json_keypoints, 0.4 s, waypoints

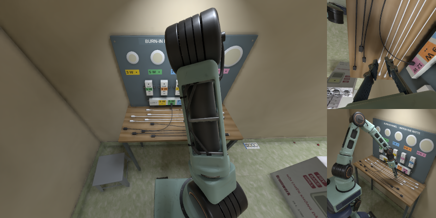R 489 -159 105, 19 -31 -93, 86 51 0, 26. Base. Camera 0 133 684, 69 -1 -72, -2 -100 0
{"arm": {"points": [466.1, -121.0, 216.3, 469.3, -170.3, 104.5, 508.9, -146.8, 104.8]}, "base": [0.0, 0.0, 0.000]}

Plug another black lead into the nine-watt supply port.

{"arm": {"points": [425.3, -198.5, 178.5, 405.4, -245.0, 67.3, 451.3, -241.8, 67.2]}}
